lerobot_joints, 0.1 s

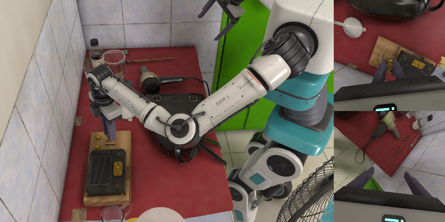R joints 30 35 -31 132 32 -107 -27, 458 -191 224, 50 4 -86, 84 -26 48, 112. L joints 38 46 -27 75 52 -97 77, 501 439 101, 0 0 -100, -94 34 0, 23. Torso joints 372. Base. Camera -67 960 982, 38 -59 -72, -84 -55 1
{"right_j1.pos": 29.5, "right_j2.pos": 34.9, "right_j3.pos": -31.5, "right_j4.pos": 131.8, "right_j5.pos": 32.3, "right_j6.pos": -106.7, "right_j7.pos": -27.0, "right_grip.pos": 87, "left_j1.pos": 38.1, "left_j2.pos": 46.1, "left_j3.pos": -27.3, "left_j4.pos": 74.7, "left_j5.pos": 52.4, "left_j6.pos": -97.4, "left_j7.pos": 76.9, "left_grip.pos": 18, "t1.pos": 372.1, "forward.pos": 0.0, "left.pos": 0.0, "turn_left.pos": 0.0}

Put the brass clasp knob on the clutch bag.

{"right_j1.pos": 29.5, "right_j2.pos": 34.9, "right_j3.pos": -31.5, "right_j4.pos": 131.8, "right_j5.pos": 32.2, "right_j6.pos": -106.7, "right_j7.pos": -26.9, "right_grip.pos": 87, "left_j1.pos": 28.5, "left_j2.pos": 51.0, "left_j3.pos": -18.6, "left_j4.pos": 80.8, "left_j5.pos": 54.1, "left_j6.pos": -98.3, "left_j7.pos": 98.4, "left_grip.pos": 0, "t1.pos": 372.2, "forward.pos": 0.0, "left.pos": 0.0, "turn_left.pos": 0.0}
